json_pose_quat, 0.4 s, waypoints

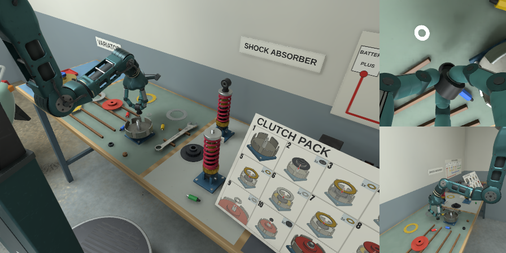R 435 -46 879, 0 0 -100, -98 -17 0, 15, tips 0 -13 150, 16 9 152, -15 8 152. Base. Camera -305 -619 1442, 73 33 -60, 41 -91 0
{"arm": {"position": [0.435, -0.046, 0.879], "rotation": [0.002, -0.766, 0.643, -0.001], "gripper": 0.015, "thumb": [0.000, -0.013, 0.150], "index": [0.016, 0.009, 0.152], "middle": [-0.015, 0.008, 0.152]}, "base": [0.000, 0.000, 0.000]}

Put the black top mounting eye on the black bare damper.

{"arm": {"position": [0.411, -0.091, 0.959], "rotation": [-0.001, -0.736, 0.677, 0.001], "gripper": 0.000, "thumb": [0.000, -0.003, 0.145], "index": [-0.001, -0.001, 0.141], "middle": [0.003, -0.001, 0.141]}}
